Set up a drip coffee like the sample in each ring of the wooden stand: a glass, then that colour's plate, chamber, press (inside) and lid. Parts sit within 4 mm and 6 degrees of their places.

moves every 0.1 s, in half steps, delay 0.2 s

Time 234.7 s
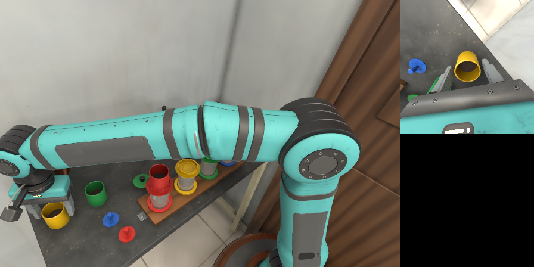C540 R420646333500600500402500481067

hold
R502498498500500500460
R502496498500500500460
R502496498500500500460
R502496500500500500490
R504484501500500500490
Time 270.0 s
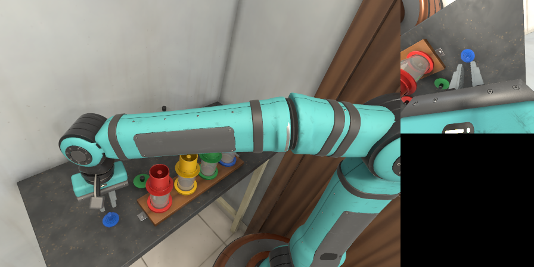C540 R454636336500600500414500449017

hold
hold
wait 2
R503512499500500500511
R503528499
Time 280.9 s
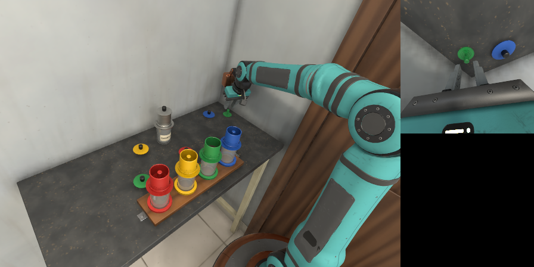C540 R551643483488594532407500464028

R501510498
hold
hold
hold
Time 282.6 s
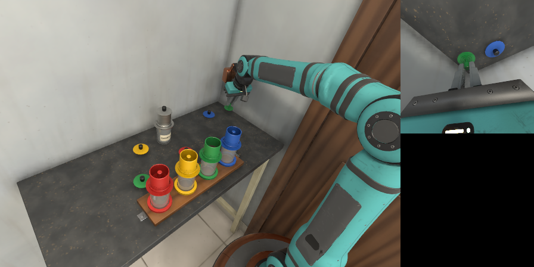C540 R549633477488594532407500464011

R468436378
R466440376
R466444376
R467448374
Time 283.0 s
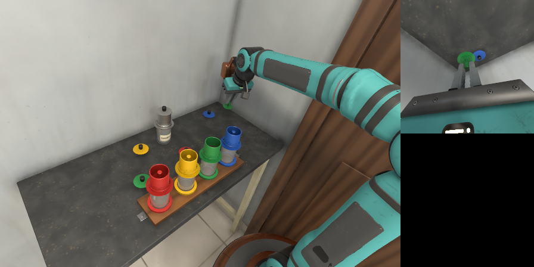C540 R544621459488594532407500464011

R465450373
R465452373
R464456370
R466460371
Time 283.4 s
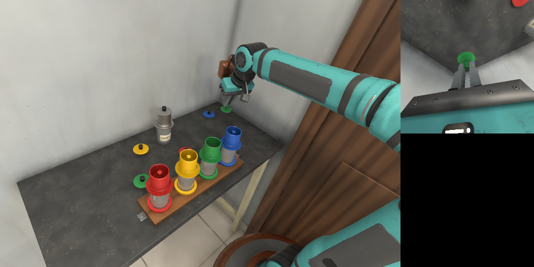C540 R538612439488594532407500464011

R465464369
R465468367
R464470366
R463474368
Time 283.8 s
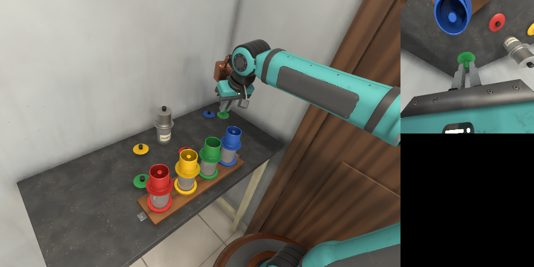C540 R533606421488594532407500464011

R465478373
R468486383
R476498407
R484512436
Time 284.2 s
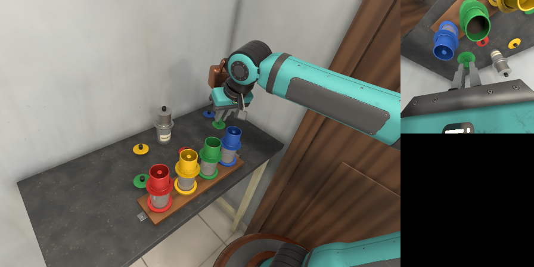C540 R526601397488594533407501464011

R490514464
hold
hold
hold
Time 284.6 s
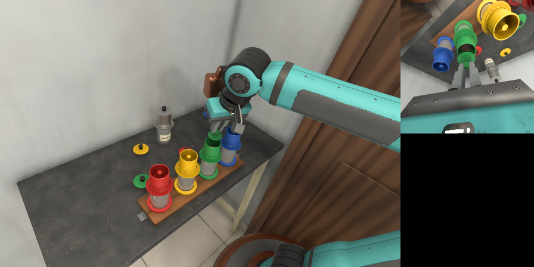C540 R523602385488594532407500464011

hold
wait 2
R500514500
R502530501
R503542499
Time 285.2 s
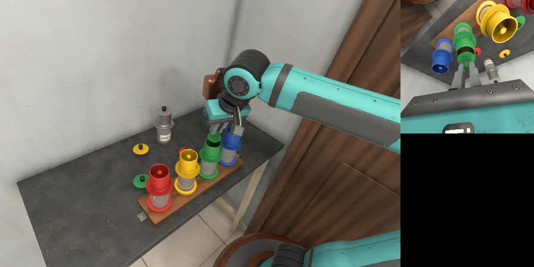C540 R523603384488594532407500464011

R501544498
R501540498
R501536498
R501532498
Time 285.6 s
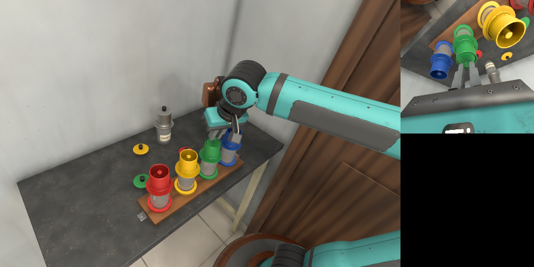C540 R523610384488594532407500464011

R501526498
R501520498
R501514498
hold
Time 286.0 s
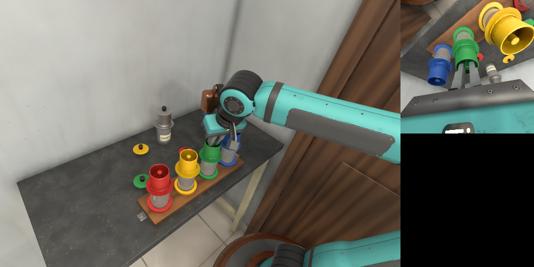C540 R523615384488594532407500464011

hold
hold
hold
R501498498500500500510
R501498498500500500506
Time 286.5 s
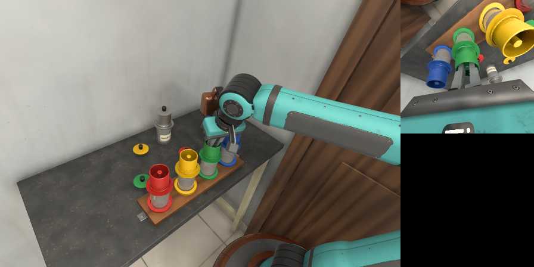C540 R523616384488594532407500464011

hold
hold
R501488498
R501472498
R495456502
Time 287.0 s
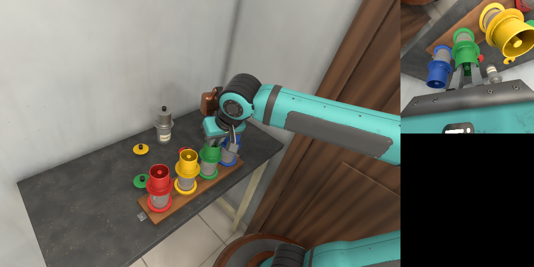C540 R523616384488594532407500464017

R485448505
R459456516
R425474527
R398498538
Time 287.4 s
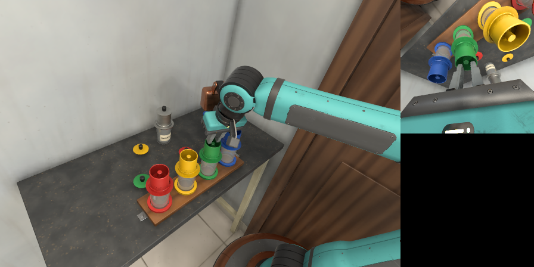C540 R523612384488594532407500464017

R378520545
R373536545
R372546547
R376556544
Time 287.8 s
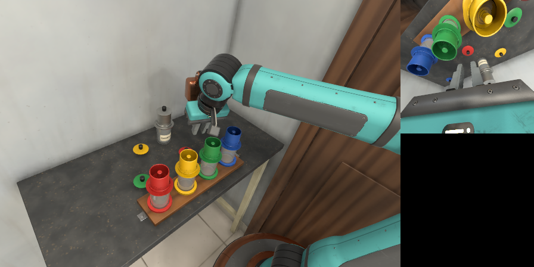C540 R508609390488594532407500464017

R378562543
R381570542
R385576542
R390580541
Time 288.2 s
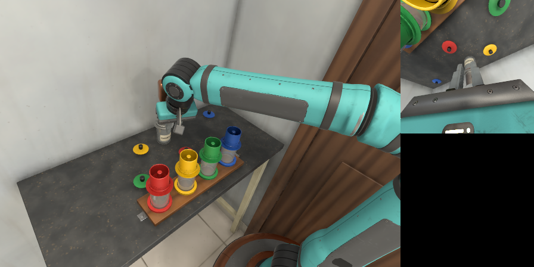C540 R490616397488594532407501464017

R397580540
R414576533
R439568524
R465548512
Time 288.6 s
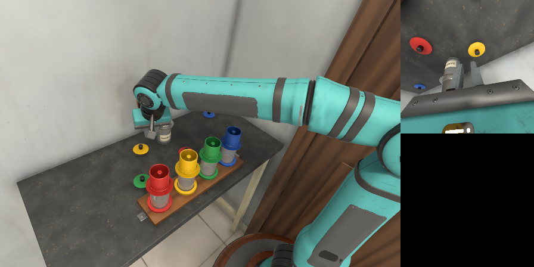C540 R468631405488594532407500464017

R485526505
hold
hold
hold
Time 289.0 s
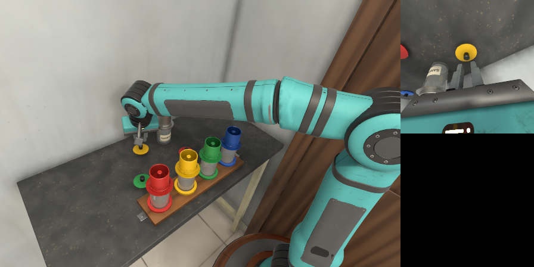C540 R460640408488594532407500464017

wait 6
R504496500
hold
hold
R502512501500500500511
R502528501
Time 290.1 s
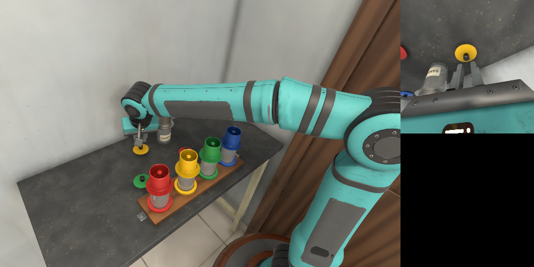C540 R460641408488594532407500464017

R502536501
R503536499
R503526499
R503518499
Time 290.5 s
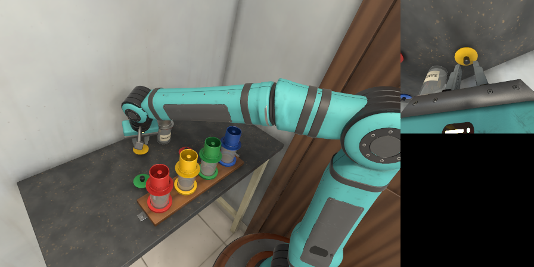C540 R460645408488594532407500464028

R503510499
hold
hold
hold
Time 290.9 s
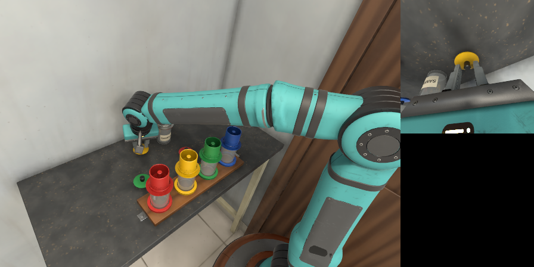C540 R460648408488594532407500464028

hold
R503498499500500500472
hold
hold
hold
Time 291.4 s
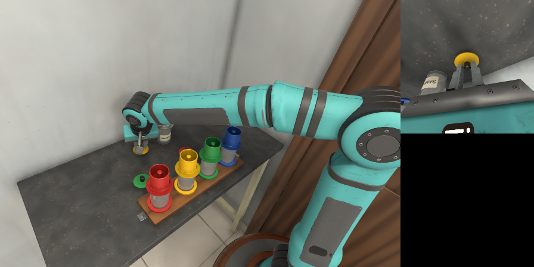C540 R460649408488594532407500464015

R503486499
R503464499
R509432493
R521404485
R535386471
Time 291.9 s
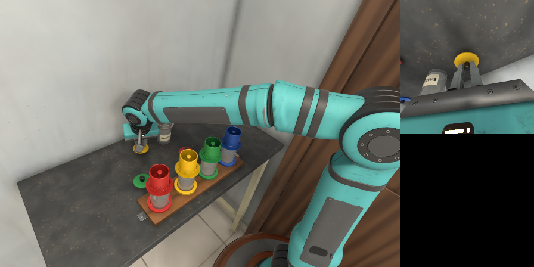C540 R460646408488594532407500464014

R551384456
R563392443
R575404434
R582414427
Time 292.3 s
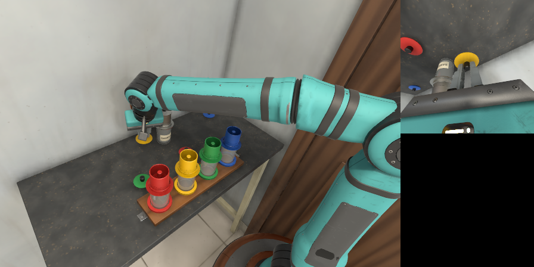C540 R466629403488594532407500464014

R588424422
R591428419
R594432418
R594434416
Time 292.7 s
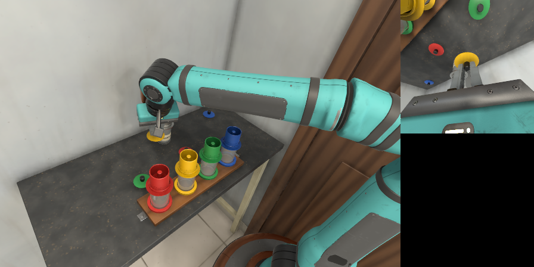C540 R479615391488594532407500464014

R594436416
R591442419
R584456425
R569480439
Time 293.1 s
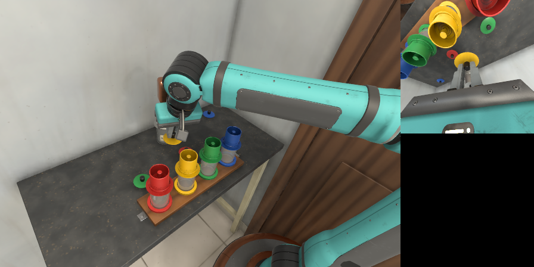C540 R494605378488594532407500464014

R546508458
R526520476
hold
R504508495
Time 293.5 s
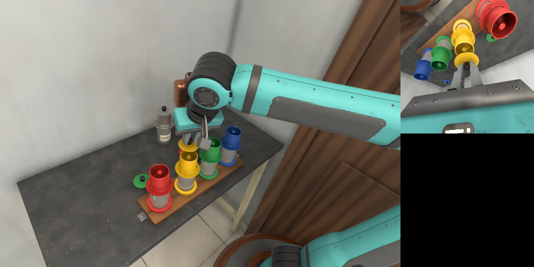C540 R504602369488594532407500464014

hold
hold
hold
hold
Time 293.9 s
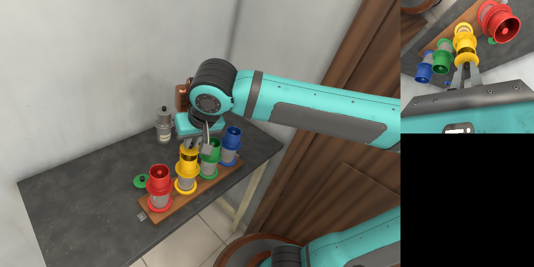C540 R505604368488594532407500464014

hold
hold
hold
R501498496
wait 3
R501508498
R501518498
R501524498
R501524498
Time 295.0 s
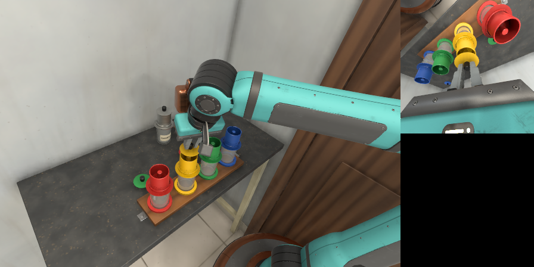C540 R505605368488594532407500464014

R503520499
R503516499
R503512499
R501510498
